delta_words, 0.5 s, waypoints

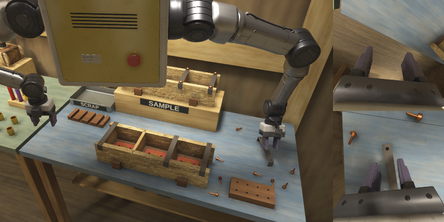R 481 813 837, 1 91 -42, -100 0 -2, 36. L -487 698 843, 0 100 0, 100 0 0, 61. Base. Camera 888, 1 60 80, 100 -2 0

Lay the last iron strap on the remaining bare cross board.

R left 1 down 42 away 1 tipaway 0 L right 0
